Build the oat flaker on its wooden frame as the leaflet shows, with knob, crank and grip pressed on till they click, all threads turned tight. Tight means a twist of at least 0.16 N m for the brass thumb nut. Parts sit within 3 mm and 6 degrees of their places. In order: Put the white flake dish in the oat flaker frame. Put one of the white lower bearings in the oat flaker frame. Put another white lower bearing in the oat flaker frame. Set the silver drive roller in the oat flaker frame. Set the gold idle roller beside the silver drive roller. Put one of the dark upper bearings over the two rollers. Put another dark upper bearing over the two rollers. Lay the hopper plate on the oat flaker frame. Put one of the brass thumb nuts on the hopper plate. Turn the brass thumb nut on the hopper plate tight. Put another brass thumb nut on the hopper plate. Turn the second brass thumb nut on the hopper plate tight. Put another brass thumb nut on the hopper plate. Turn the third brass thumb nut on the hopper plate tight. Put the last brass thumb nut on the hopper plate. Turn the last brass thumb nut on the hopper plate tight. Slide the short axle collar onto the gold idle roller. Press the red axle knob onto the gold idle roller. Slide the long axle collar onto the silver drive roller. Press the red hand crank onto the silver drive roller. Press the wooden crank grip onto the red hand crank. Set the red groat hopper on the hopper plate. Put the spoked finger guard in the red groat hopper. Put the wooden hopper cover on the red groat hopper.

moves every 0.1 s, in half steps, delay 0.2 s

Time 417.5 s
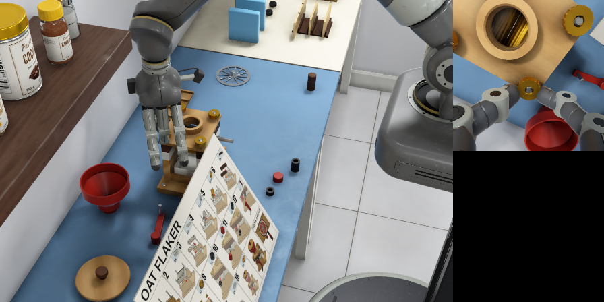C543 R458734523498600500502500400012t500479675i530626655m500514676r470626655e538604517

R521500496498612497500
R518500491498610497500
R517500486499610498500
R515500483499610498500
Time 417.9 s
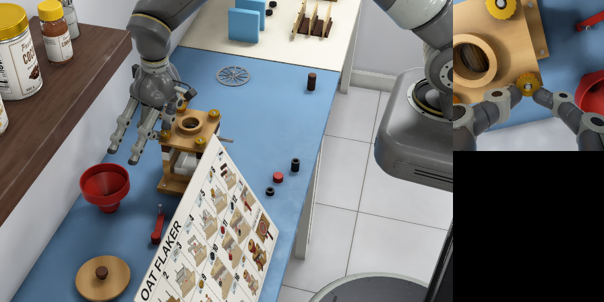C543 R459735525499600501426500433011t500480675i530626655m500514676r470626655e536604510

R510500479497608499500e494500449
R506500477497608499500e493502448
R503500475497608499500
R498500475498610501500
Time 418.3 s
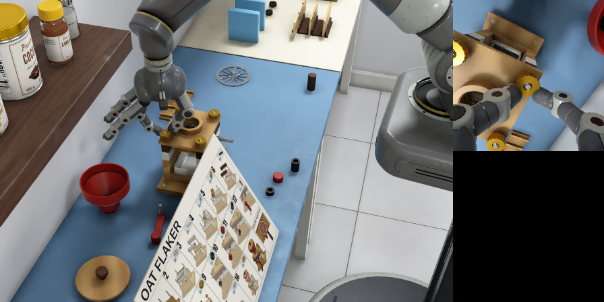C543 R461735526500600501400500510011t500480675i530626655m500514676r470626655e535604501

R493500474500610500500
R489500476500608500500
R484500479499608503500
R482500483499610503500
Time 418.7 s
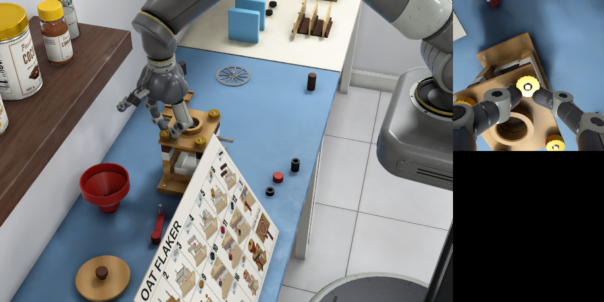C543 R464735525501600501441500581011t500480675i530626655m500514676r470626655e534606492

R478500488499610503500
R477500491502608503500
R476500496504608502500
R477500501504610502500
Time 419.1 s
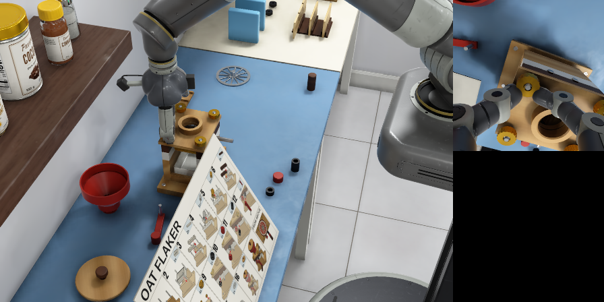C543 R464735523501600500520500598011t500480675i530626655m500515676r470626655e532609482

R478498507504610502500e486540448
R480500513503608501500e484544453
R482500516503610501500
R487498520503602501500
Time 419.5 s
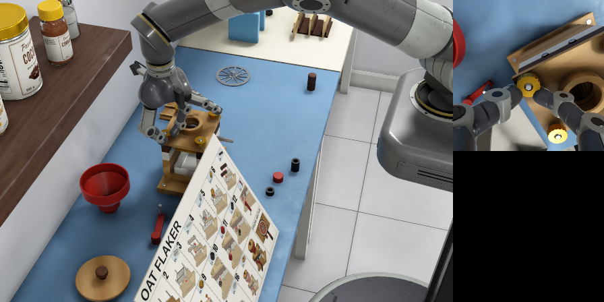C543 R463735520502600500586498551011t500481674i530626655m500515676r470626655e530616471

R491498523504562502500
R494500525504522502500
R496498524
hold
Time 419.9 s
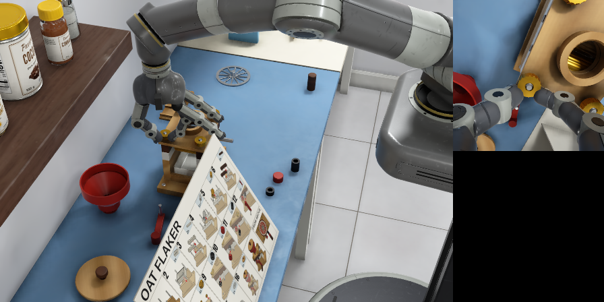C543 R461735520502600499600498505011t500482674i530626655m500516676r470626655e529621466

Rt500515493m500476488
R499490524t500505498m500491497
R498484523t500499500m500500501
R500478522t500498500m500501500
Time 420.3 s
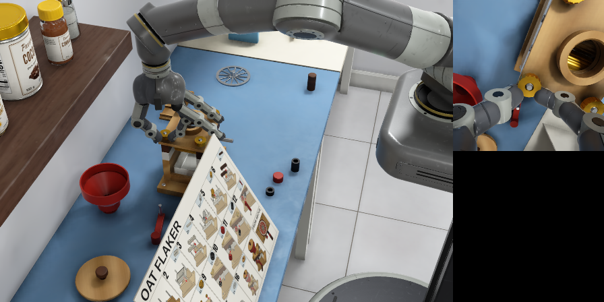C543 R461734520502600499600498505014t500481675i530626655m500518677r470626655e529621466

R501478516t500498500m500500499
R499488506t500496500m500501499
R498498497t500493500i500499501m500506500r500499501
R500500496t500494501m500506501
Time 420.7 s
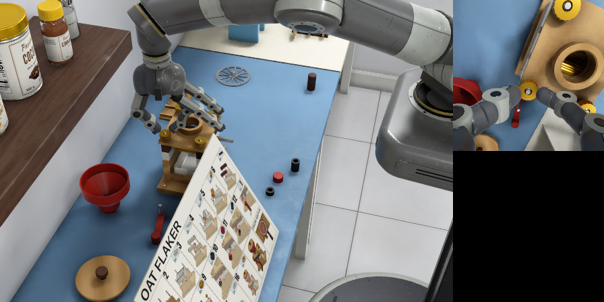C543 R461731524501600500600499504018t500478675i530626655m500520677r470626655e530619467

Rt500495501m500505501
Rr500499501
hold
R501500502500514500500t500498500m500501500
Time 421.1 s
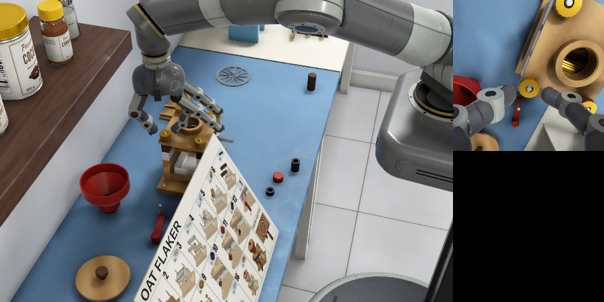C543 R461731523501600500600499504030t500472675i530625656m500526678r470625656e530619466

R502500503500544500500m500501500
R501508502500548500500
R499524498500524500500
R500526500
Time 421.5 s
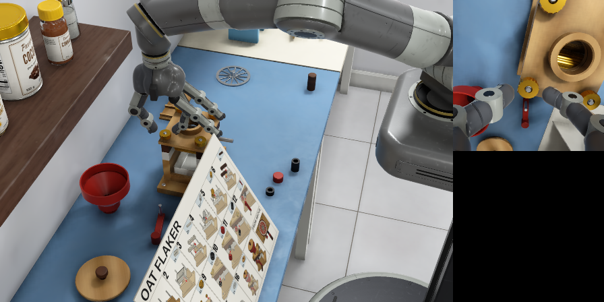C543 R461731523501600500598499481033t500471676i530625656m500527678r470625657e529622464

R499512503
hold
hold
Rt500503500m500496500
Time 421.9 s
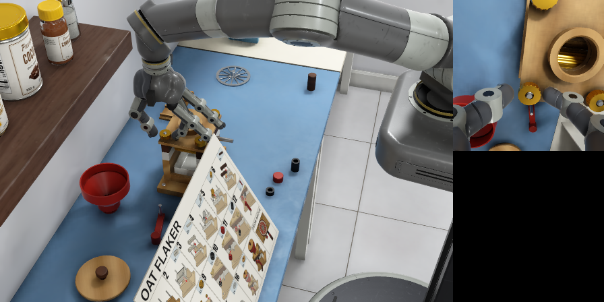C543 R461735523502600500598499479033t500471676i530625656m500527678r470625657e528624464

Rt500504500
Rm500496500
Rt500504500m500496500
Rt500504500m500495500
Rt500504500m500501500
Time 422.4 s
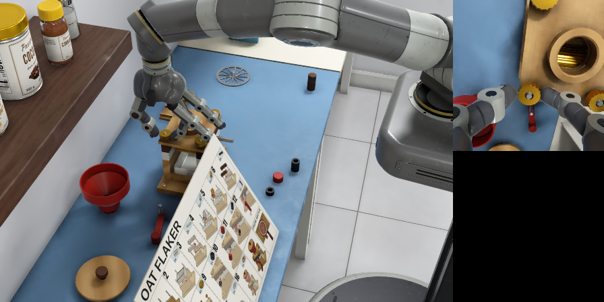C543 R461735523502600500598499479026t500474675i530625656m500523678r470625657e528624464

R500502500t500499501m500499500
Rt500508497i500496503m500486495r500497503
Rt500516493i500493506m500472488r500493506
Rt500523490i500493506m500463482r500493506
Ri500492506m500465483r500492506
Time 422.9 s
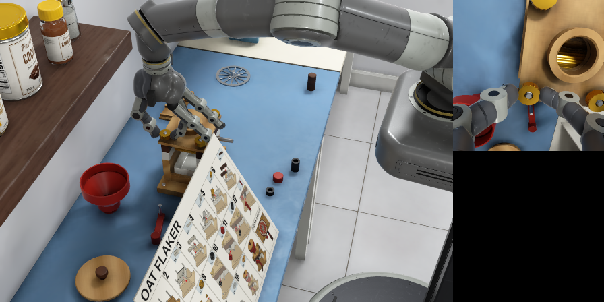C543 R461735523502600500598499479020t500477675i530622659m500521677r470622659e528624464

Ri500492506m500465483r500492506
Rt500522490i500492506r500492506
Ri500492505r500492505
Ri500492505r500492505
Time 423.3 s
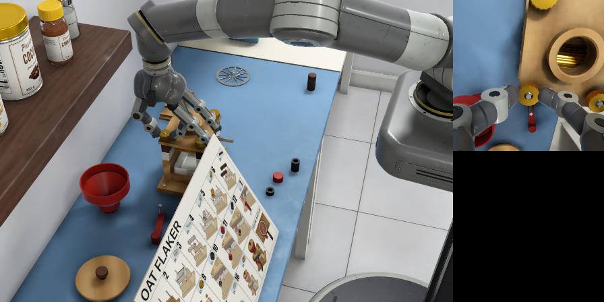C543 R461735523502600500598498479019t500478675i530612666m500520677r470612667e528624464

Ri500509494r500509494
Ri500513490r500513490
Ri500513490r500513490
Ri500511491r500510491
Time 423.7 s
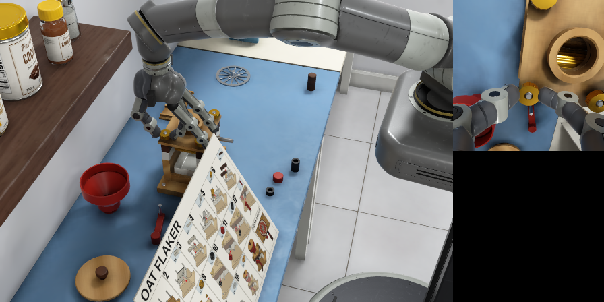C543 R461735523502600500598498479019t500478675i530616664m500520677r470616665e528624464

Ri500506495r500507494
Ri500504497r500505496
hold
hold
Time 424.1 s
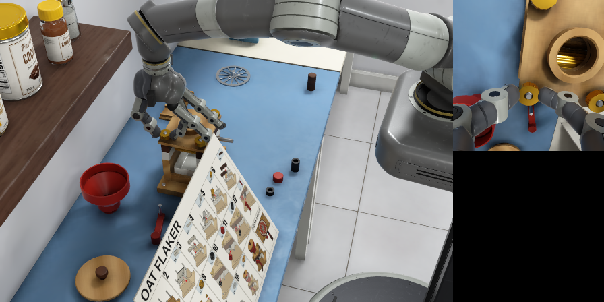C543 R461735523502600500598498479019t500478675i530625656m500520677r470626656e528624464

hold
hold
R500500500500528500500
R500500500500550500500
R500498500500536500500
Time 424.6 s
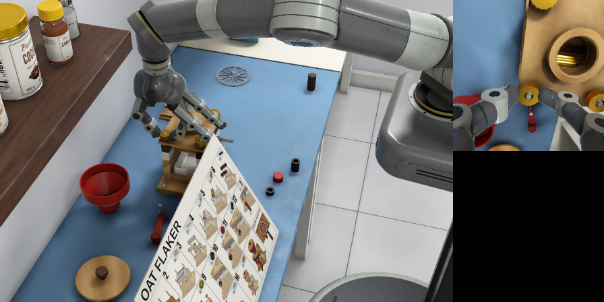C543 R461735523502600500597498476019t500478675i530626655m500520677r470627655e528625463

hold
hold
hold
hold
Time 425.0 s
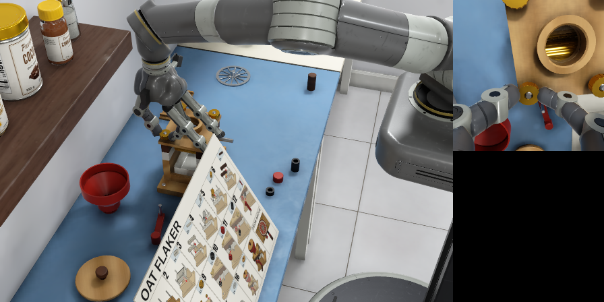C543 R461735523502600499590498456018t500478675i530626655m500520677r470627655e527627462

hold
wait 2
R500498500500530500500
R500498500500556500500
R500498500501540502500
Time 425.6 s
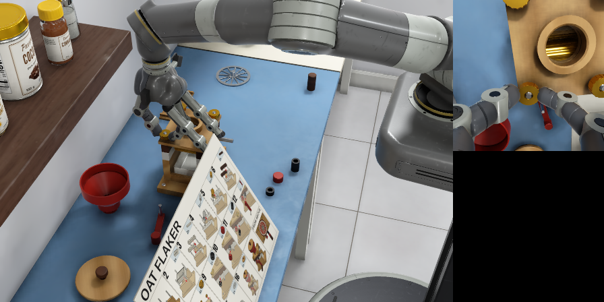C543 R461735523502600499586498449018t500478675i530626655m500520677r470627655e527628461

R500498500501514502500
hold
hold
R500498500500516500500
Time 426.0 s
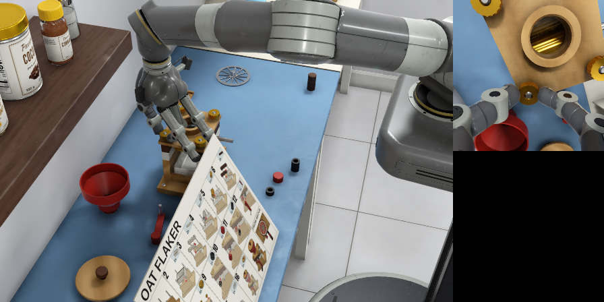C543 R461735523501600499575499434019t500478675i530626655m500520677r470627655e527630460

R500498500500530500500
R500498500500522500500
hold
hold
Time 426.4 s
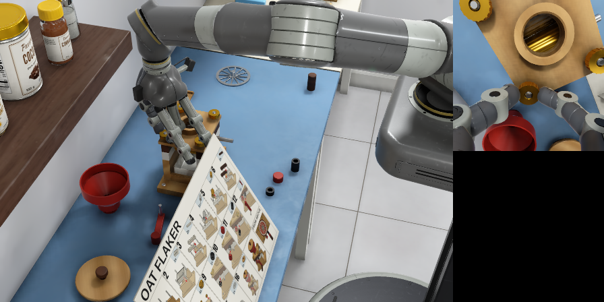C543 R461735523502600499566498425019t500478675i530626655m500520677r470627655e527632459

Rt500516493m500473488
Rt500506498m500490497
Rt500499500m500501500
Rt500498500m500502500
Rt500497500m500503500
R500500500500502500500t500497500m500503500
hold
Rt500498500m500502500
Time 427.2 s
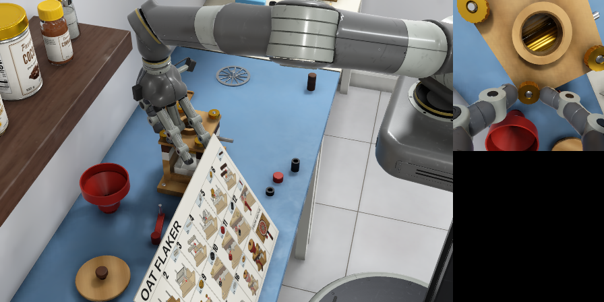C543 R461735523501600499566498424025t500475675i530626655m500523678r470627655e527632459

Rt500498500i500499501m500502500r500499501
Rt500498500m500502500
Rr500499501
Rt500498501i500499501r500499501
hold
R500496500t500501500m500498500
R500476500t500503499i500499501m500495499r500499501
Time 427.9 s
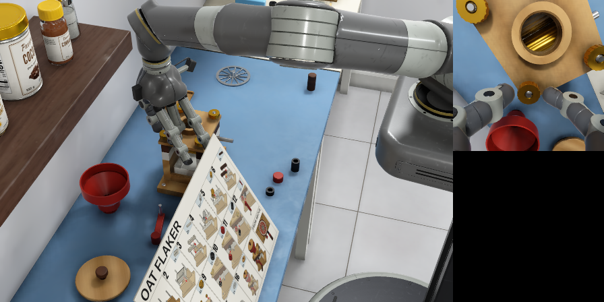C543 R461735523501600499565498424033t500470676i530625657m500527678r470625657e527632459

R503456501500496500500t500502500m500498500
R507456500500478500500t500504499i500499501m500494498r500499501
R514470500499456498500t500500501i500500499m500501501r500500499
R532484498497438499500
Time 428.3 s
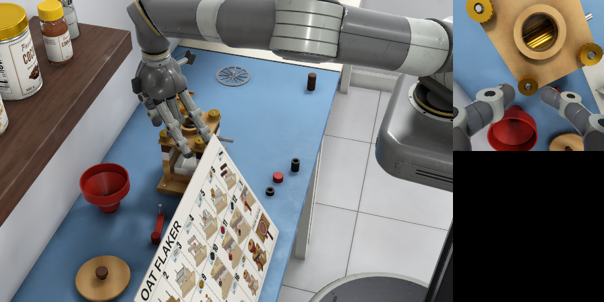C543 R462727523501600499570499429027t500473675i530624657m500523677r470624657e529627459

R554490496496428498500i500502498r500502498
R572494494496426498500i500503497r500503497
R578498493494426499500i500503497r500503497
R578500493494426499500i500505496r500505496
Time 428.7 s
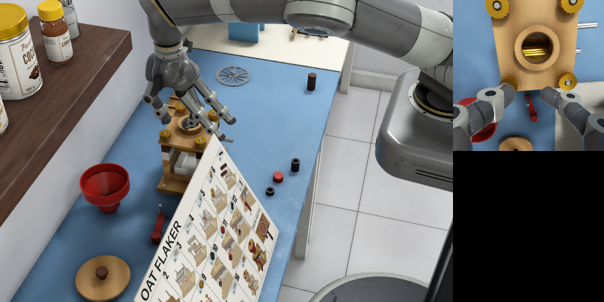C543 R473725522503600498596497474029t500472676i530621660m500524678r470621660e536614462

R578502495494424499500i500503497r500503497
R577510494494424499500
R573522491494426499500i500504496r500504496
R568536492496426498500
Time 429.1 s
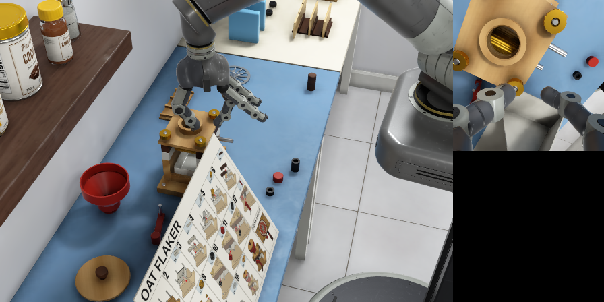C543 R490726521504600496595497531029t500472676i530621661m500525678r470621661e546600469

R565546494499426498500i500505496r500505496
R562554493499426498500i500505496r500505496
R563560491499426498500
R563562491500426496500i500501499r500501499
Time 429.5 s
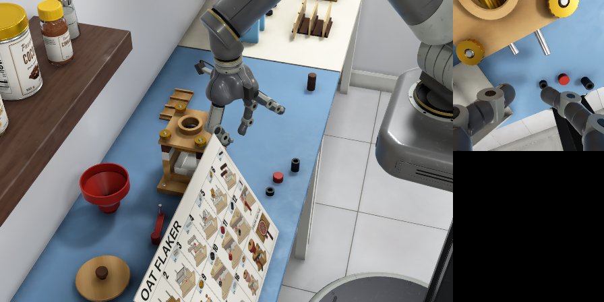C543 R505736519507600497562498578029t500472676i530624658m500525678r470624658e549594475

R563564491500424496500i500501499
R563564491500426496500
R563560491500428496500
R550552489500428496500
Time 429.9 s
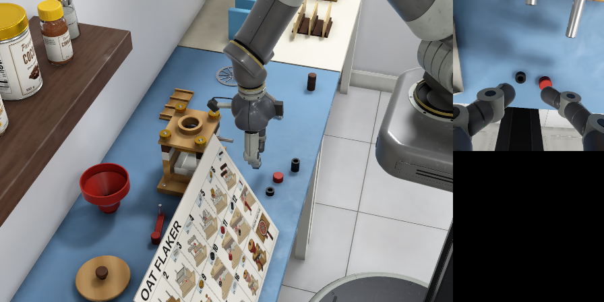C543 R518751517510599502509497600029t500472676i530623658m500525678r470624658e545595482

R532544491498432494500
R516532495497448495500
R504520495498466497500
R501510497499482498500
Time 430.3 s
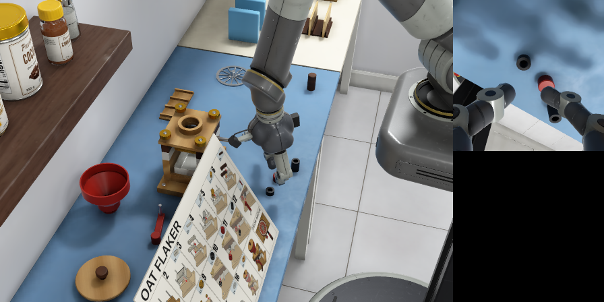C543 R526760515512599506460499592029t500472676i530623658m500525678r470623658e541599487

hold
hold
hold
R493516497
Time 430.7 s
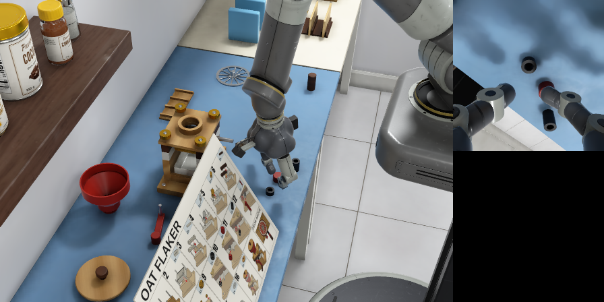C543 R526762515512599507452500588029t500472676i530623658m500525678r470623658e540600487

R486532493
R483534492
R487528494
R492522495
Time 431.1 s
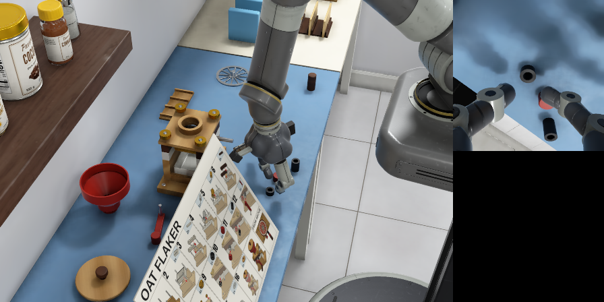C543 R524767513513599507453500588029t500472676i530623658m500525678r470623658e535604487

R494518494
R493510497
hold
hold
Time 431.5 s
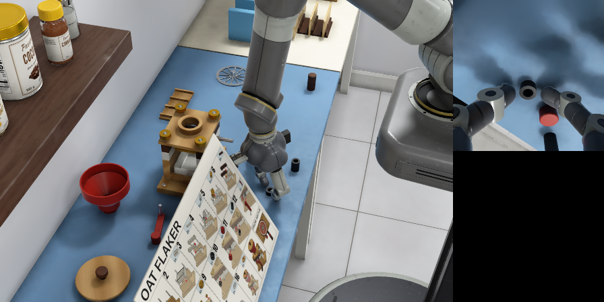C543 R522771512513599507453500588029t500473676i530623658m500525678r470623658e532607487

R500502500t500504500m500495500
R501500502t500505500
Rt500505500m500494500
Rt500505500m500494500
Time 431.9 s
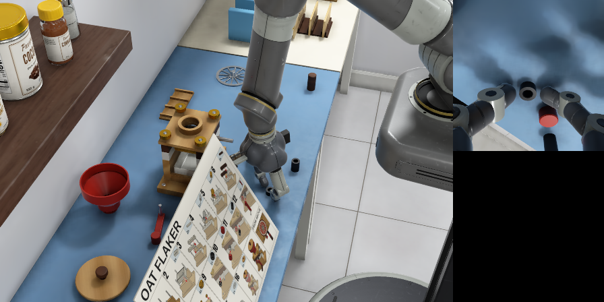C543 R522771512512599507453500588023t500475676i530623658m500521678r470623658e533607487

Rt500505500m500494500
R500500500500500500500t500505500m500494500
Rt500502499i500501499m500496498r500501499
Rt500505498i500498502m500492496r500498502
Ri500493506m500491495r500493506
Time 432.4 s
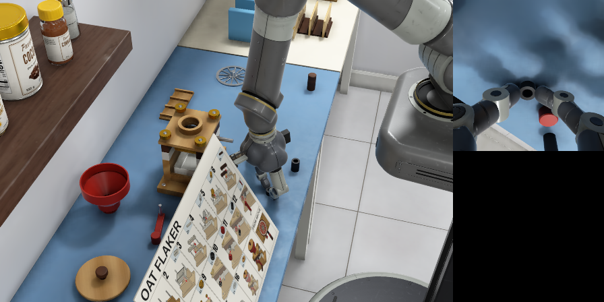C543 R522770513512599507453500588015t500479676i530623658m500517679r470623658e533607488

Rt500507498i500490508m500490497r500490508
Ri500490508m500491497r500490508
Ri500492506r500492506
R500502500
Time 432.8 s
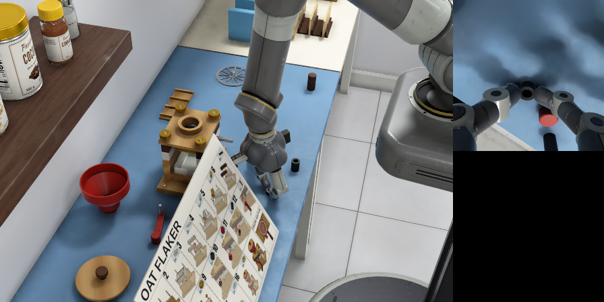C543 R522770513512599507453500588014t500479676i530615665m500516678r470615665e533607488

hold
hold
R509482506i500498501r500498501
R519460511
